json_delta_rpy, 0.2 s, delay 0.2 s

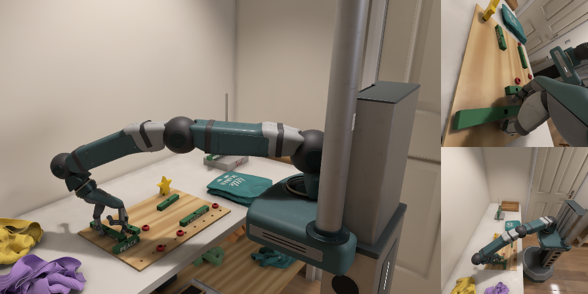R 548 283 774, -16 15 -98, -69 -73 0, 29, tips 15 17 125, 15 77 125, 6 44 74. Base. Camera -283 837 1371, 57 -75 -33, -80 -61 0

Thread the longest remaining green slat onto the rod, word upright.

{"arm": {"grip": 0.22}}
